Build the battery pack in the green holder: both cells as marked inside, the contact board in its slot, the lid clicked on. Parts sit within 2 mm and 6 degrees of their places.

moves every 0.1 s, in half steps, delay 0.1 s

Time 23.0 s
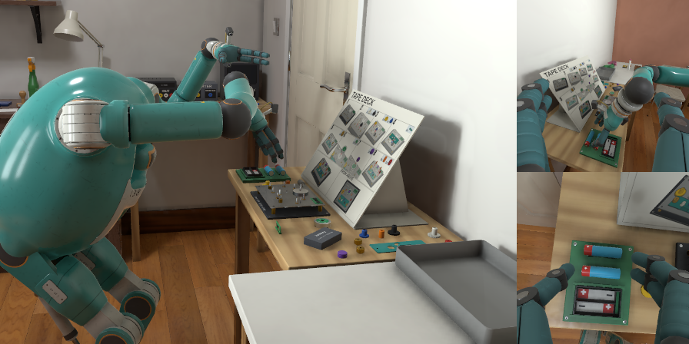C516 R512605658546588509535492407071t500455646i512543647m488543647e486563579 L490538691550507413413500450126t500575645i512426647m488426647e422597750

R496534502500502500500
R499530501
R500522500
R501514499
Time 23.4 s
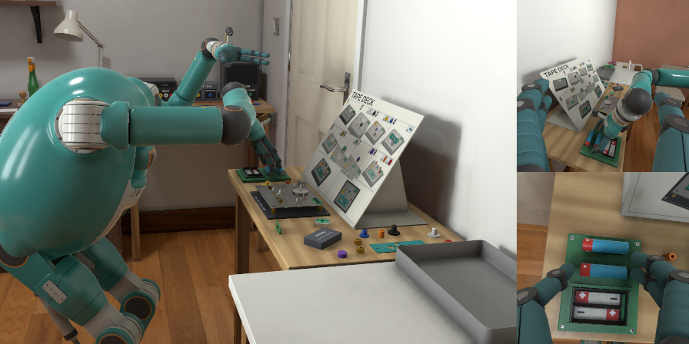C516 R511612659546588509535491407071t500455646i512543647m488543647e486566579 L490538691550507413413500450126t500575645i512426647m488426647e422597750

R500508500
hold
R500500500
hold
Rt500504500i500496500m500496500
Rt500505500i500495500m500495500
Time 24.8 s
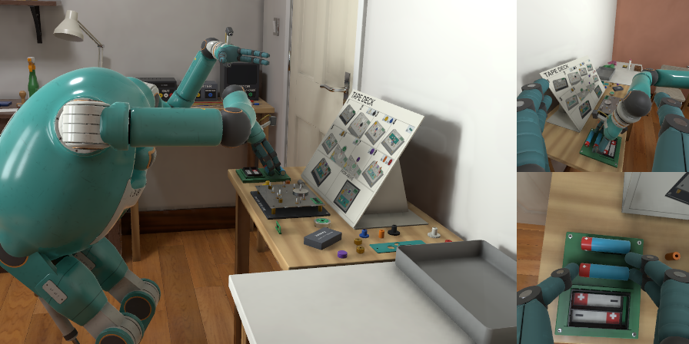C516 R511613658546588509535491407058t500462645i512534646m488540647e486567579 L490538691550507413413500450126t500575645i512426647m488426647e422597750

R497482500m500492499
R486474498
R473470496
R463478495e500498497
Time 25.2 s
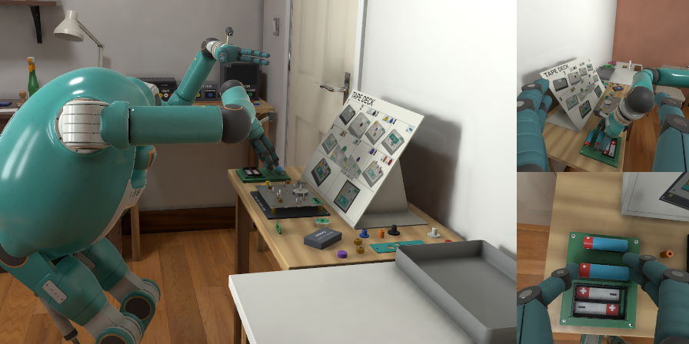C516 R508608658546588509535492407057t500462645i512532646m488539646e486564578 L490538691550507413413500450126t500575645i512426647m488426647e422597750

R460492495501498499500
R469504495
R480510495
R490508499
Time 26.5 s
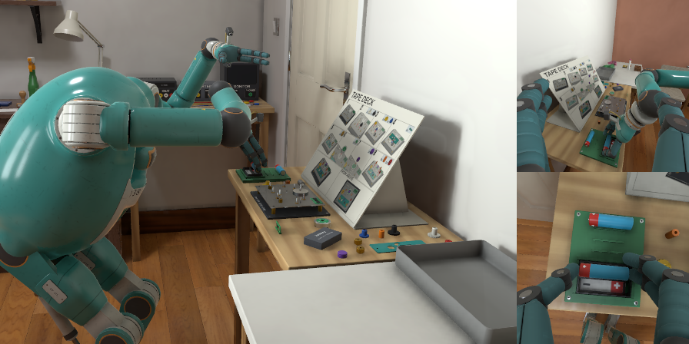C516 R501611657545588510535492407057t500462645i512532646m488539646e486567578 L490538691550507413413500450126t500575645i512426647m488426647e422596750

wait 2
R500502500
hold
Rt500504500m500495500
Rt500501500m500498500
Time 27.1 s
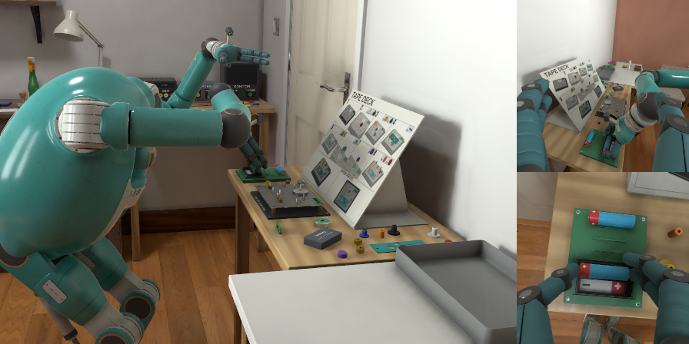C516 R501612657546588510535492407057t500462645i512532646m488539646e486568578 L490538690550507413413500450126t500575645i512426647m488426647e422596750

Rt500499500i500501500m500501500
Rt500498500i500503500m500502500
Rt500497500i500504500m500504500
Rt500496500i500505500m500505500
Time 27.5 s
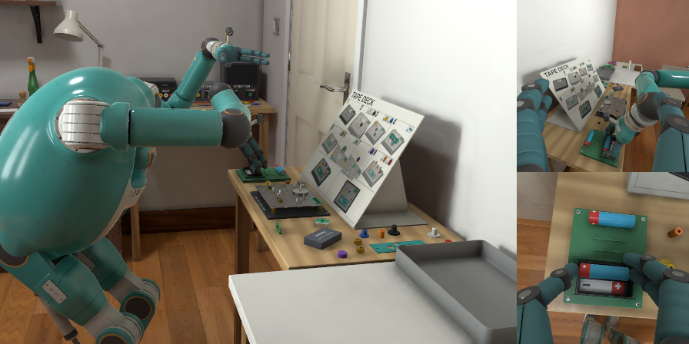C516 R501612658546588510535492407060t500460645i512534646m488540646e486568578 L490538691550507413413500450126t500575645i512426647m488426647e422596750

Rt500496500i500509500m500508500
Rm500508501
Rt500498500m500509501
Rm500509501
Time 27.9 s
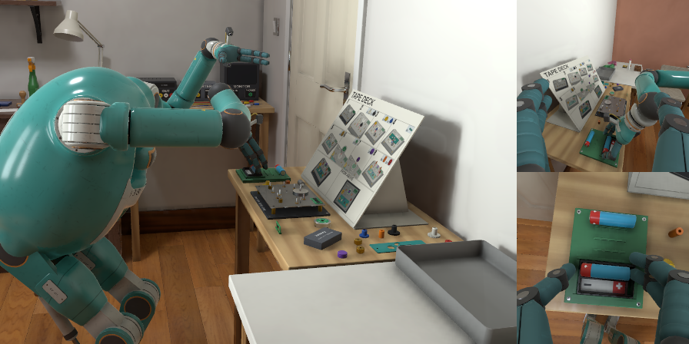C516 R501611658546588510536492407069t500456645i512542646m488542646e486568578 L490538691550507413413500450126t500575645i512426647m488426647e422596750

R503500497m500510500
R503494497m500511500
R504484496m500511500
R504476490m500502500
R505476480m500494500
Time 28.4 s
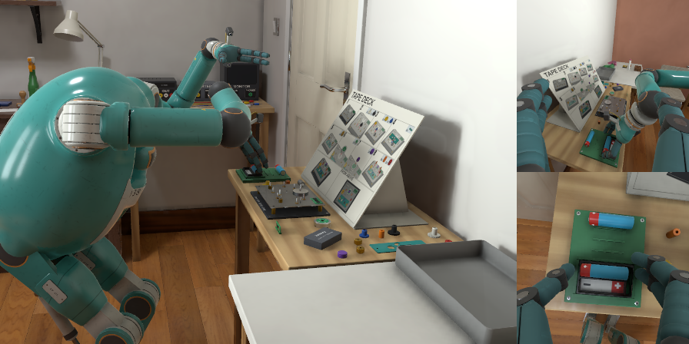C516 R502609657546588510535492407074t500456645i512543646m488551647e486566577 L490538690550507413413500450126t500575645i512426647m488426647e422596750

R509484464m500492500
R513494454
R512504459
R508512471
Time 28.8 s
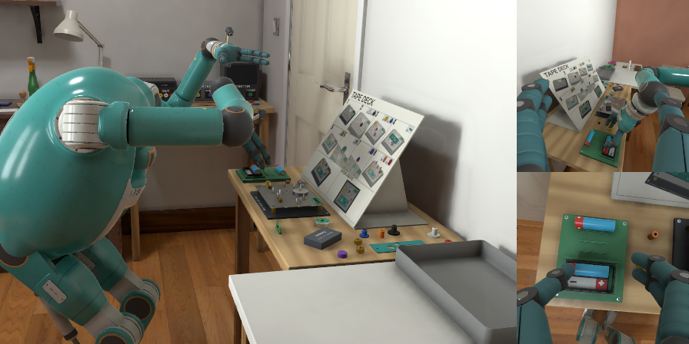C516 R504607649546588510535493407071t500456645i512543646m488544647e488566569 L490538690550507413413500450126t500575645i512426647m488426647e422596750

R505518486
R501520496
R500520500
R500522500
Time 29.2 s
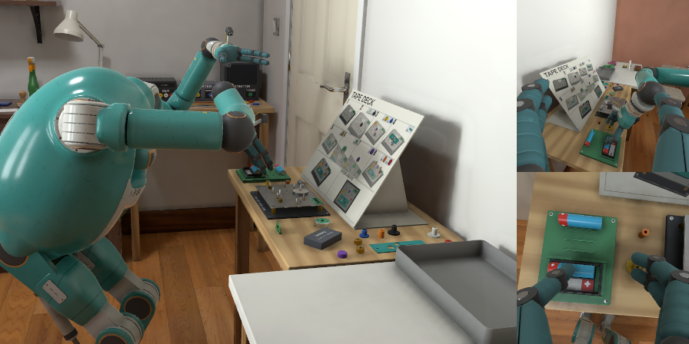C516 R505609647546588511535493407070t500456645i512543646m488544647e489568567 L490538690550507413413500450126t500575645i512426647m488426647e422596750

R500524497
R500526497t500498501
hold
Rt500497501
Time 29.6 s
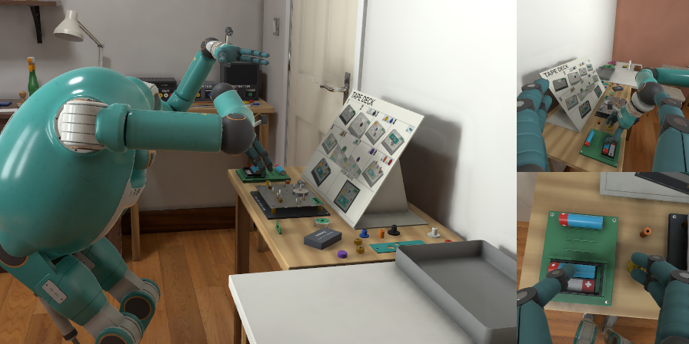C516 R505610647546588513535496407069t500457645i512543646m488544647e489568565 L490538690550507413413500450126t500575645i512426647m488426647e422596750

hold
Rt500497502
hold
R500518500
R501510501t500496502
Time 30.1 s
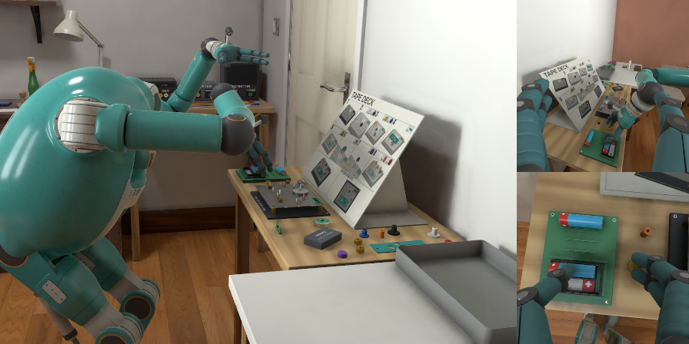C516 R505609646545588514535496407070t500457646i512543646m488544647e489568565 L490538690550507413413500450126t500575645i512426647m488426647e421597750

R507498507t500496501
R517486517
R532478530
R542474543t500501499
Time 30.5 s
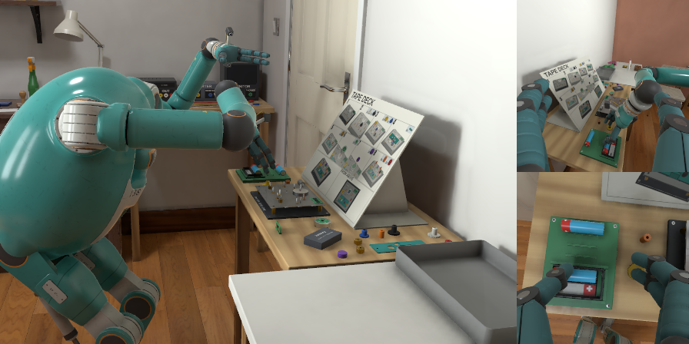C516 R508607650545589511535493407073t500453647i512543646m488544647e488565570 L490538691550507413413500450126t500575645i512426647m488426647e422596750

R549482547t500502499
R549488547499500499500
R539494537
R525496523
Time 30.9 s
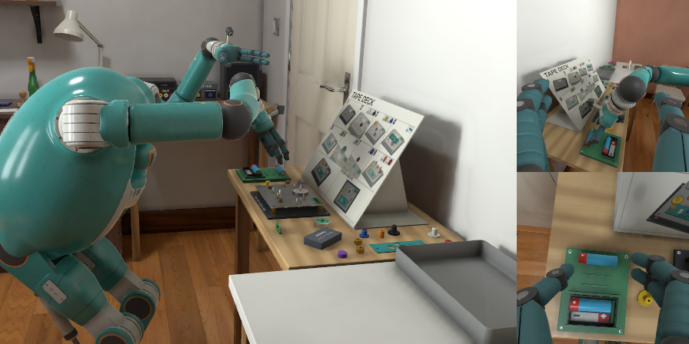C516 R518604659545589509535492407071t500455646i512543646m488544647e486562580 L490538691550507413413500450126t500575645i512426647m488426647e422596750

R512498511
hold
hold
hold
R501508499
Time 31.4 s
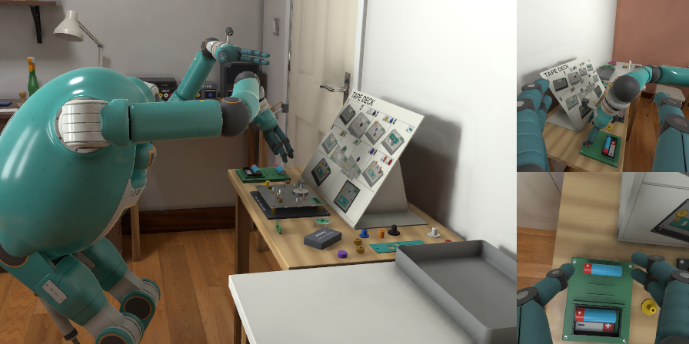C516 R520603661546588510535492407071t500455646i512543646m488544647e485561581 L490538691550507413413500450126t500575645i512426647m488426647e422596750

R501514499
R500522500499502499500
R500528500
R500530500
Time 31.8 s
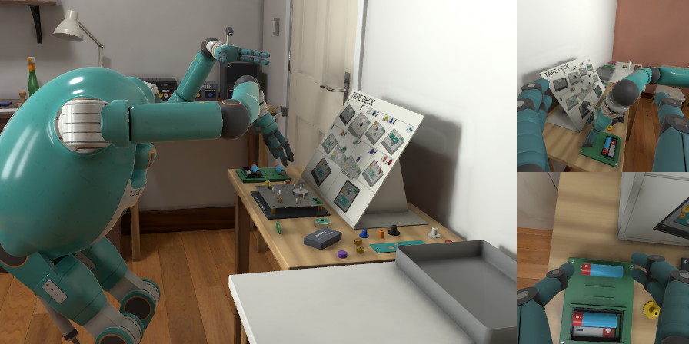C516 R520608660546588509535491407071t500455646i512543646m488544647e485563581 L490538691550507413413500450126t500575645i512426647m488426647e422596750

R500528500
R500520500
R500512500
R500506500
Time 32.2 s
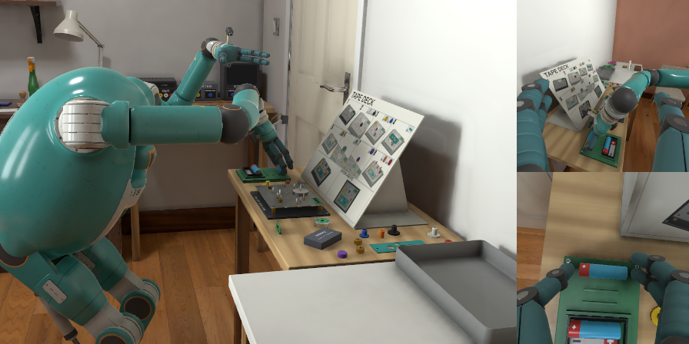C516 R520612660546588509535491407071t500455646i512543646m488544647e485566581 L490538691550507413413500450126t500575645i512426647m488426647e422596750

hold
hold
Rt500508500i500495501m500495500
Rt500510500
Rt500505500i500495500m500495500
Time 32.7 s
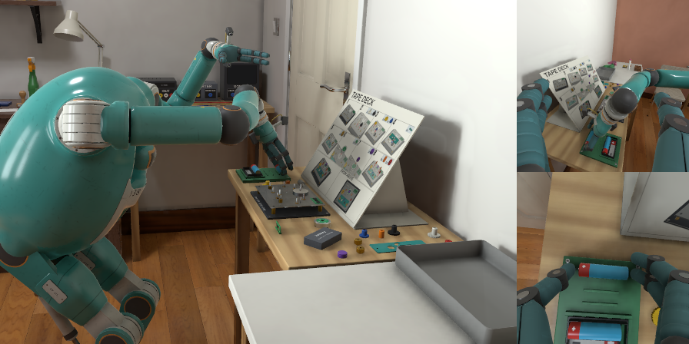C516 R520613660546588509535491407063t500460646i512540647m488541647e485566581 L490538691550507413413500450126t500575645i512426647m488426647e422596750

Rt500504500i500495500m500495500
Rt500501500i500499500m500499500
Rt500506499i500498500m500497500
Rt500507499i500498500m500496500
Ri500497500m500495500
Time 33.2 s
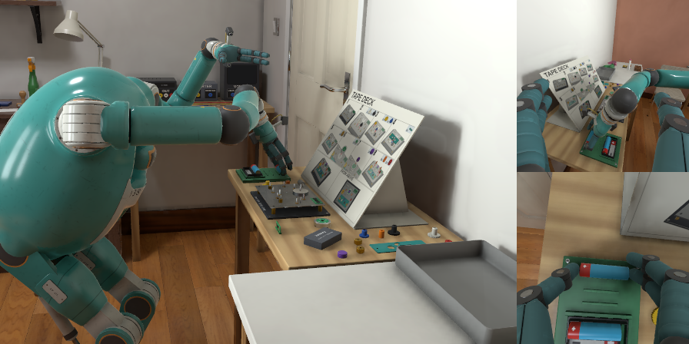C516 R520613660546588509535491407059t500463646i512537647m488541647e485566581 L490538691550507413413500450126t500575645i512426647m488426647e422596750

R500496500i500497499m500493499
R500486500
R497474500503508503500t500506499i500498499m500492499
R493466499509520505500i500499500
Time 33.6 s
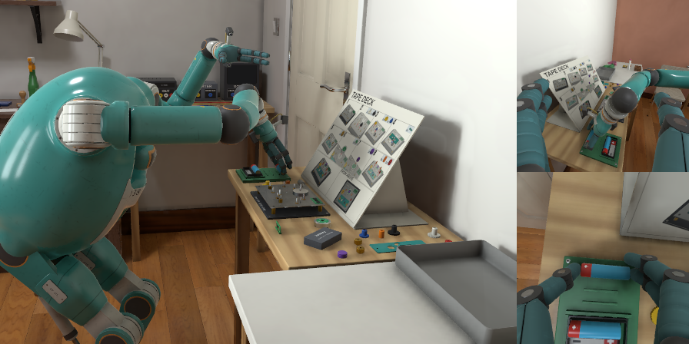C516 R520611660546588508534491406056t500464645i512533646m488541647e485565581 L490538691550507413413500450126t500575645i512426647m488426647e422596750

R489464497517536511500
R487466496524554515500e497506506
R483470495529570519500e497506509
R477476495530580520500e496508510
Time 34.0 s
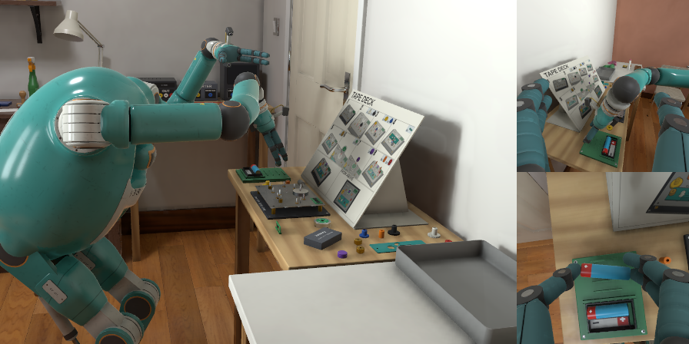C516 R517603660541591508502508400056t500464645i512533646m488541647e485564582 L490538690550507413413500450126t500575645i512426647m488426647e422597750

R476478496530584520500e496506510
R474482495527586520500e497492506
R474488492525586521500e501472496
R473492494523588519500e503462491
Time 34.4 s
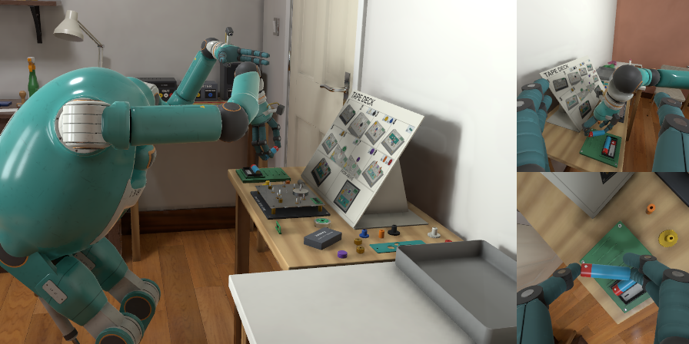C516 R512599659531595506441524423056t500464645i512533646m488541647e485562583 L490538691550507413413500450126t500575645i512426647m488426647e422596750

R470496494523590519500e503472491
R469498492520590519500e501486496
R471502492518590519500e501484493
R471508492515590519500e501490496
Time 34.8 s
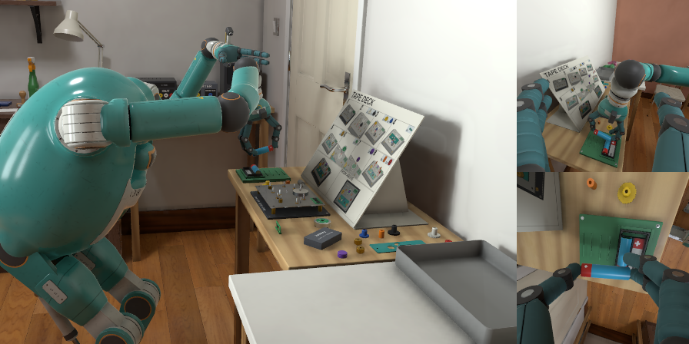C516 R505598657521598504404522481056t500464645i512533646m488541647e485558582 L490538691550507413413500450126t500575645i512426647m488426647e422597750

R473510494510590518500e500496494
R474516495509592517500e500496497
R477520495507592515500e501506499
R479522496506592517500e501516499
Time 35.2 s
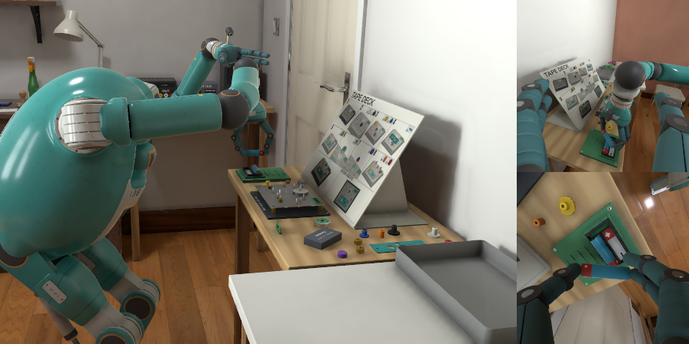C516 R499601656511599502413509548056t500464645i512533646m488541647e485557581 L490538691550507413413500450126t500575645i512426647m488426647e422597750

R482524496503584517500
R484522496502570513500
R487520496500552508500
R493516499500532506500
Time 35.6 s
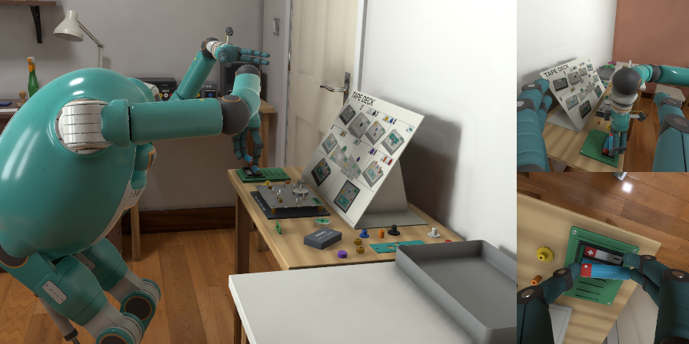C516 R495606655502600501453500588056t500464645i512533646m488541647e485561581 L490538691550507413413500450126t500575645i512426647m488426647e422597750

R497512500500514503500
hold
R500500500500500500500
hold
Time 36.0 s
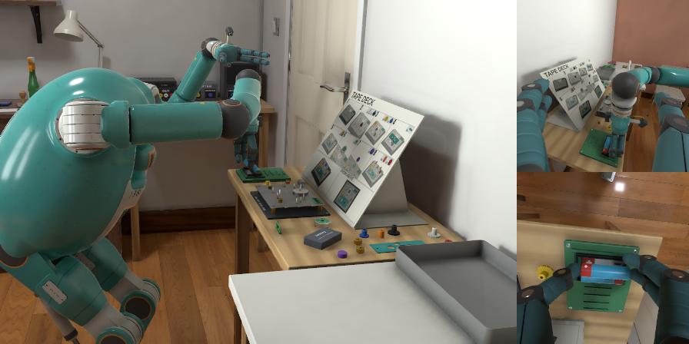C516 R494608655500600500463500593056t500464645i512533646m488541647e486563581 L490538691550507413413500450126t500575645i512426647m488426647e422597750

hold
R499502499500502500500
R497508497499502499500
R497512497499502499500
R499514499
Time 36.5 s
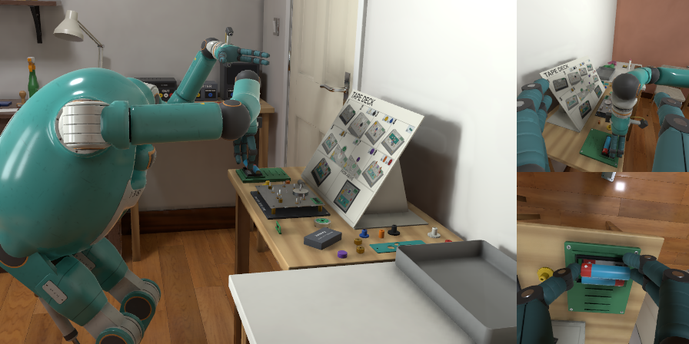C516 R494610654501600500464500593056t500464645i512533646m488541647e486563581 L490538691550507413413500450126t500575645i512426647m488426647e422597750

R500512500500502500500
R500508500
R499504499
hold
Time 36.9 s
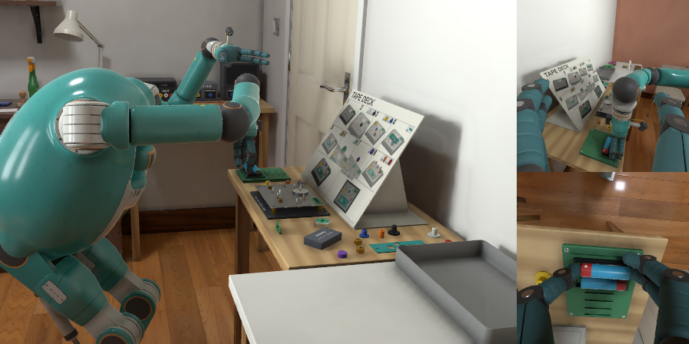C516 R494612654501600500465500594056t500464645i512533646m488541647e486564581 L490538691550507413413500450126t500575645i512426647m488426647e422597750

R501500499
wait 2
R500500500
R500502500500498500500
R501502501
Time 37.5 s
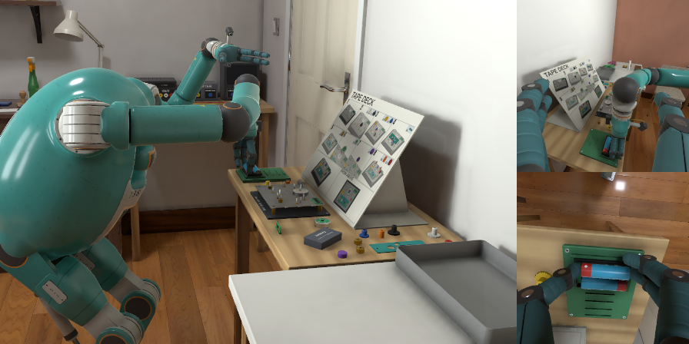C516 R494612654501600500464500593056t500464645i512533646m488541647e486564580 L490538691550507413413500450126t500575645i512426647m488426647e422597750

R503502500500498497500
hold
R500500500500500500500
hold
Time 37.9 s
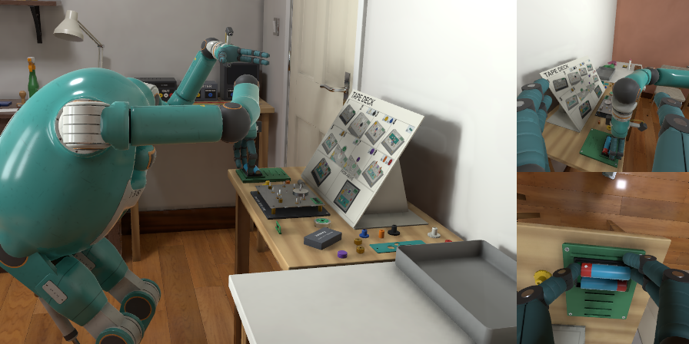C516 R494612654501600500464501593056t500464645i512533646m488541647e486564580 L490538690550507413413500450126t500575645i512426647m488426647e422597750

hold
Rt500503500m500496500
Rt500501500m500500501
Rt500498500i500502500m500502500
Rt500497500i500503500m500503500
Rt500496500i500505500m500504500
Rt500493500i500509500m500505500
Rm500502500
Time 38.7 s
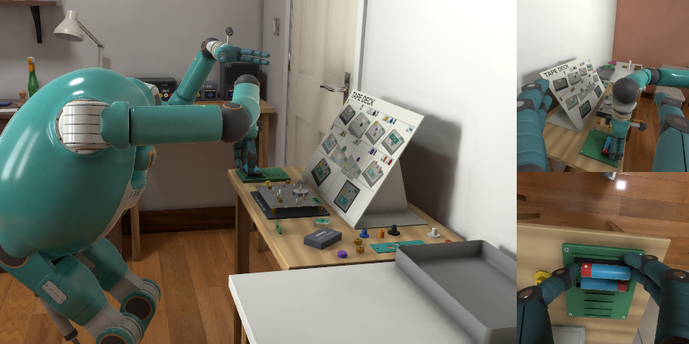C516 R494612654501600500464501593063t500461645i512536646m488545647e486564580 L490538691550507413413500450126t500575645i512426647m488426647e422597750

Ri500506501m500498500
hold
hold
R500496500
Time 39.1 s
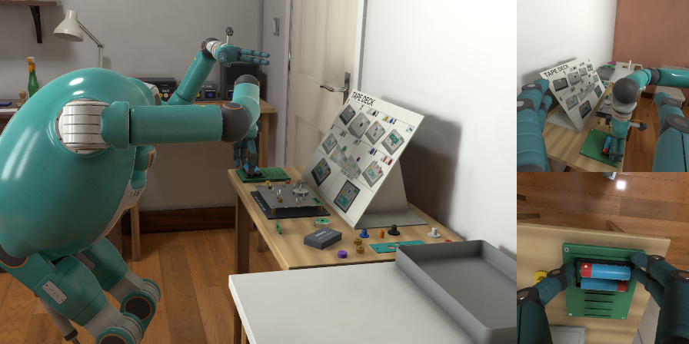C516 R494612654501600500464501593071t500456645i512543647m488544647e486565580 L490538691550507413413500450126t500575645i512426647m488426647e422597750

R500488500
R499480504
R498476514
R494480530
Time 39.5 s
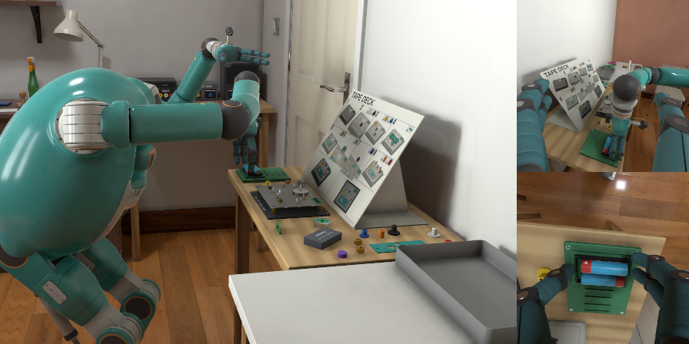C516 R494609655501600500464501593071t500456645i512543647m488544647e485562582 L490538690550507413413500450126t500575645i512426647m488426647e422597750

R490490543
R490500546
R491508538
R494516524
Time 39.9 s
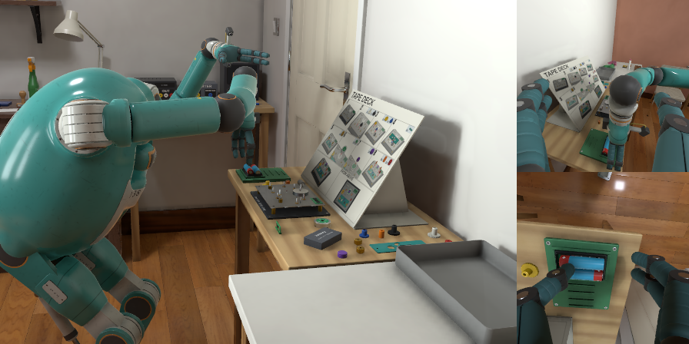C516 R492608664501600500464501593071t500456645i512543647m488544647e481561591 L490538691550507413413500450126t500575645i512426647m488426647e422597750

R497520511
R500520503
R500520500
R500522500
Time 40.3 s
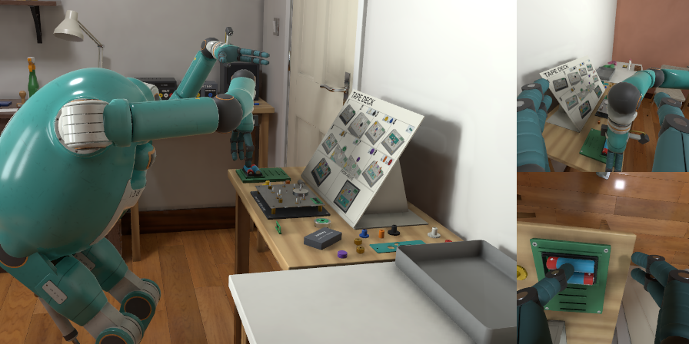C516 R491610666502600499464502593072t500455645i512543647m488544647e481561593 L490538690550507413413500450126t500575645i512426647m488426647e422597750

R500524500t500501501
R501524499
hold
hold
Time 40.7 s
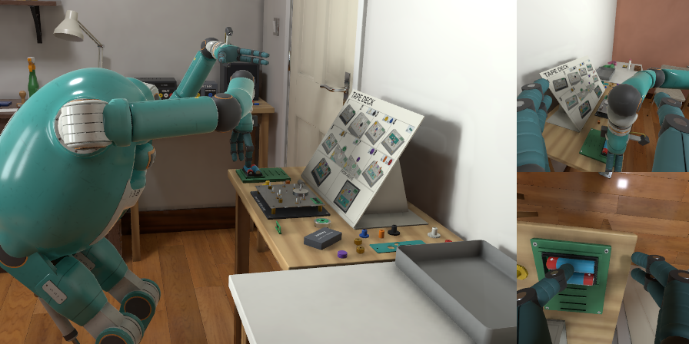C516 R491611666503600497463504593072t500455645i512543647m488544647e480561594 L490538690550507413413500450126t500575645i512426647m488426647e422597750

R501516499t500506502i500496500m500496500
R501506496507498504500t500513501i500488500m500489500
R504496484506488503500m500489500
R505484472506478500500t500512500i500494500m500489500
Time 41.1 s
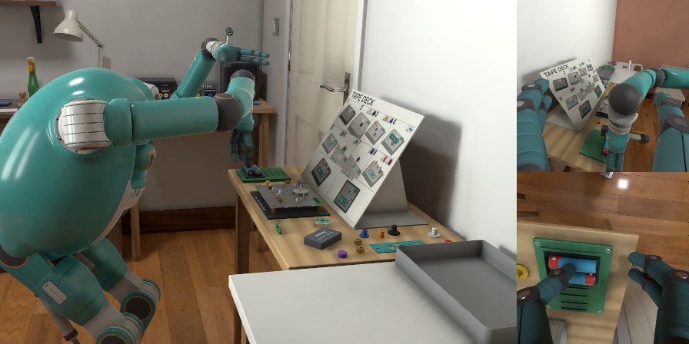C516 R492610664503600498460503592056t500463646i512535647m488536647e481561592 L490538690550507413413500450126t500575645i512426647m488426647e422597750

R507468452504464496500t500504499i500497499m500496499
R508458433501450493500t500505499i500494499m500494499
R512460412500436492500t500501500i500497500m500498500e527466410
R513464396497424489500t500503500i500498500m500497500e524462390
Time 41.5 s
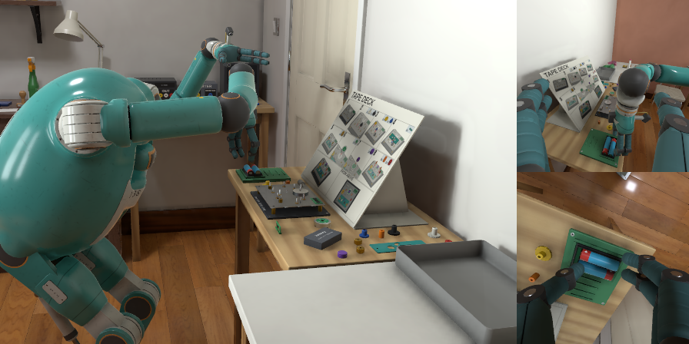C516 R494602650508600501430505571043t500469645i512530646m488530646e487557576 L490538691550507413413500450126t500575645i512426647m488426647e422596750

R514468386494416486500t500500501m500501500e518478382
R515472382491414486500m500501500e508486381
R518474382488414486500t500499500m500501500e500492381
R519478383487414485500e490494383
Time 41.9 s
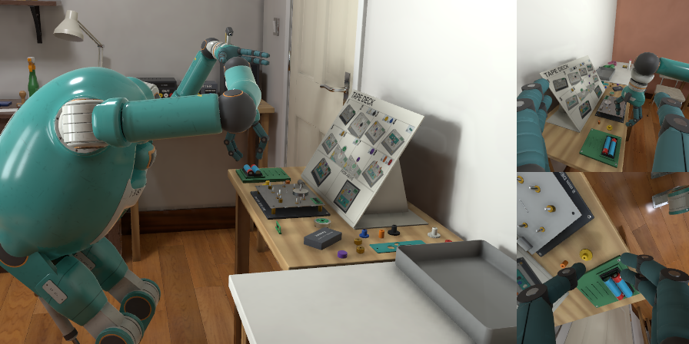C516 R497595625517598504403517515043t500469646i512530646m488530647e489552550 L490538690550507413413500450126t500575645i512426647m488426647e422596750

R521492382484412485500e480500382
R525490383483412483500
R527502382481414482500
R528506380478416482500
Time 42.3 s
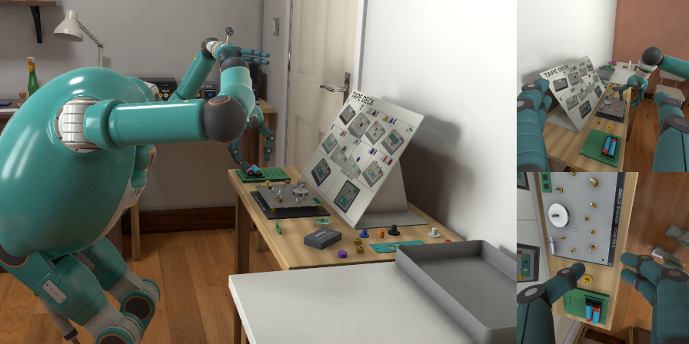C516 R502594599526596506417526451044t500469645i512530646m488530647e482553523 L490538691550507413413500450126t500575645i512426647m488426647e422597750

R529506382475416482500
R528508383474414481500
R528508383473416480500
R528510386470418480500
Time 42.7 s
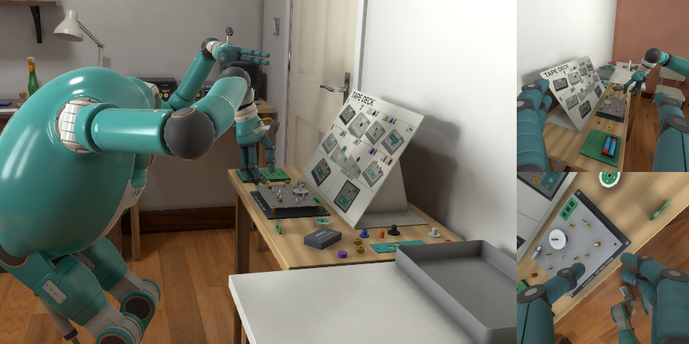C516 R509596573535593508466520408044t500469645i512530646m488530647e466555499 L490538691550507413413500450126t500575645i512426647m488426647e422597750

R528518397470420480500
R525526413471424481500
R519530433474436484500
R516530451477450486500
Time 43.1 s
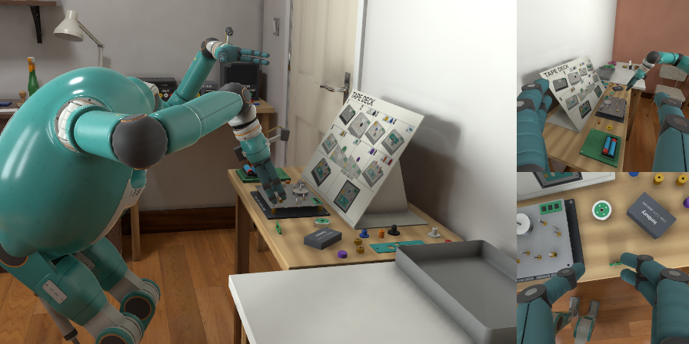C516 R514601554543590510522501402044t500469645i512530646m488530647e448555485 L490538690550507413413500450126t500575645i512426647m488426647e422597750

R511528471483464489500
R507524487490476493500
R503514497494488497500
hold
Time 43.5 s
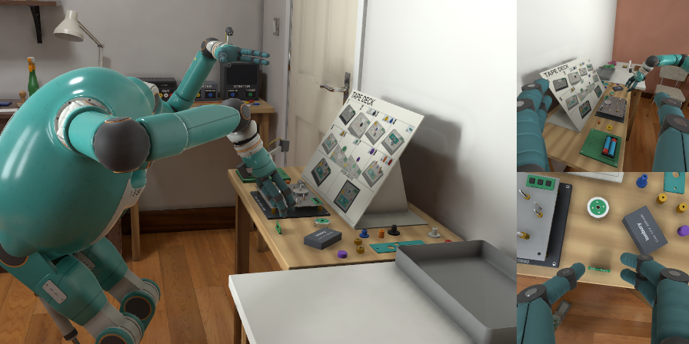C516 R516606550545588511540490409044t500469645i512530646m488530647e444555483 L490538690550507413413500450126t500575645i512426647m488426647e422596750

hold
hold
R500508503500502500500
R499516504500504500500
R497524506500506500500
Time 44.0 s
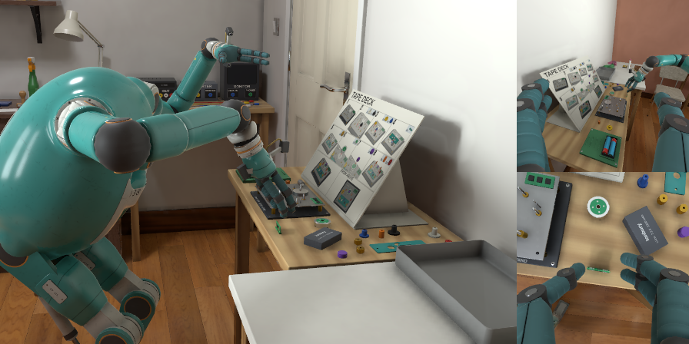C516 R516607550546588510540490409044t500469645i512530646m488530647e445556484 L490538690550507413413500450126t500575645i512426647m488426647e422596750

R497530506499506499500
R499532504499504499500
R499532501
R500524500
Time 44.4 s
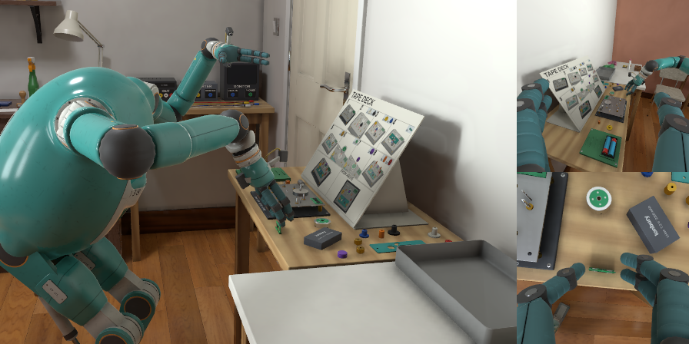C516 R515613551546588508536489407044t500469645i512530646m488530647e447560484 L490538691550507413413500450126t500575645i512426647m488426647e422596750

R500514500
R500506500
R500502500
hold
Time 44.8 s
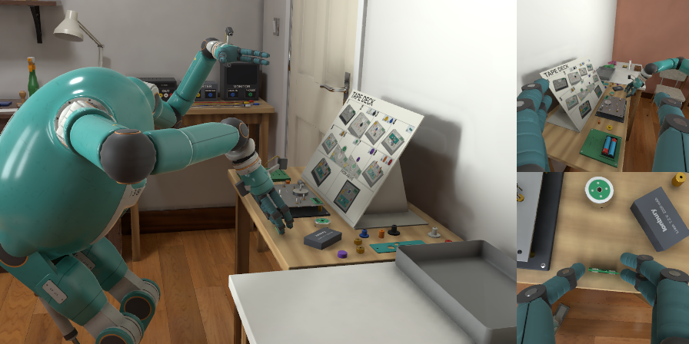C516 R515616551546588508536489407044t500469645i512530646m488530647e447561484 L490538691550507413413500450126t500575645i512426647m488426647e422596750

hold
Rt500505500i500495500m500495500
hold
Rm500495500
Rt500501500i500499500m500499500
Rt500502500m500498500
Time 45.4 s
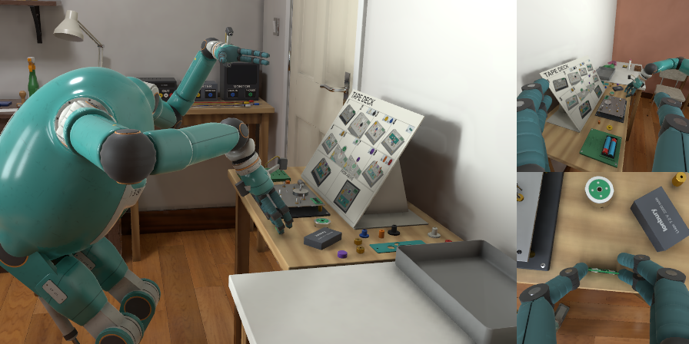C516 R515616551546588508536489407036t500473645i512525646m488526647e447561484 L490538691550507413413500450126t500575645i512426647m488426647e422596750

Ri500499500
R500496500
R500490500t500502499m500497499
R500482500i500499500
R500472500
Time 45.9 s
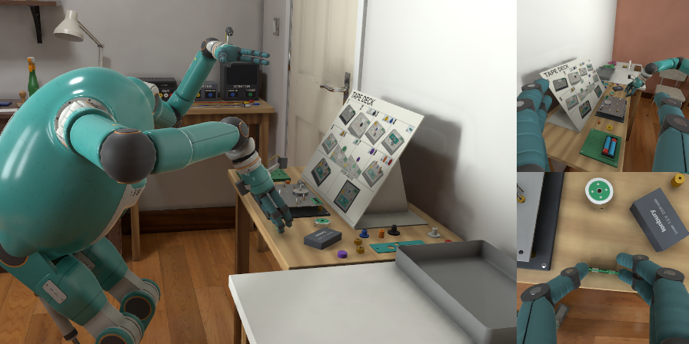C516 R515614551546588508536489407034t500474645i512524646m488526647e447560484 L490538691550507413413500450126t500575645i512426647m488426647e422596750

R500470500t500502500
R500476500
R500486500
hold
